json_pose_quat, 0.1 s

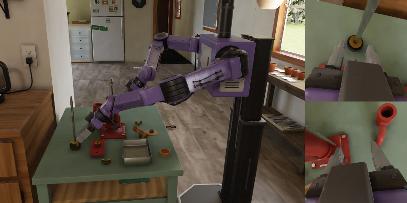R 547 -118 128, 71 6 -70, 8 -100 0, 66. L 707 182 62, 70 5 -71, 8 -100 0, 50. Base. Camera 453 1287 616, -5 -94 -33, -100 5 2
{"right": {"position": [0.547, -0.118, 0.128], "rotation": [0.016, -0.922, -0.037, -0.384], "gripper": 0.066}, "left": {"position": [0.707, 0.182, 0.062], "rotation": [0.015, -0.923, -0.035, -0.382], "gripper": 0.050}, "base": [0.000, 0.000, 0.000]}

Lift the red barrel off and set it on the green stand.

{"right": {"position": [0.518, -0.068, 0.165], "rotation": [0.016, -0.922, -0.038, -0.384]}, "left": {"position": [0.732, 0.185, 0.047], "rotation": [0.014, -0.923, -0.036, -0.383]}}
